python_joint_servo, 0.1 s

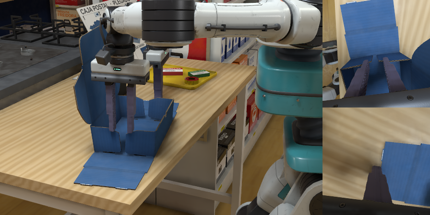R joints 91 44 -108 104 86 -73 61, 442 -205 12, 0 -1 -100, 1 100 -1, 0. L joints 98 44 -104 106 92 -79 -29, 447 190 80, 2 0 -100, 100 -1 2, 34. Torso joints 335. Base. Camera 136 1190 533, 19 -91 -36, -98 -21 -1
right.servo_j([1.596, 0.763, -1.893, 1.820, 1.508, -1.280, 1.072])
right.gripper.move(0.000)
left.servo_j([1.711, 0.763, -1.823, 1.851, 1.614, -1.385, -0.504])
left.gripper.move(0.034)
torso.move(0.335)
base.move(0.000, 0.000, 0.000)

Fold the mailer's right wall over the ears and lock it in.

right.servo_j([1.604, 0.758, -1.883, 1.814, 1.524, -1.292, 1.067])
left.servo_j([1.679, 0.753, -1.839, 1.822, 1.604, -1.361, -0.523])
left.gripper.move(0.038)
torso.move(0.334)
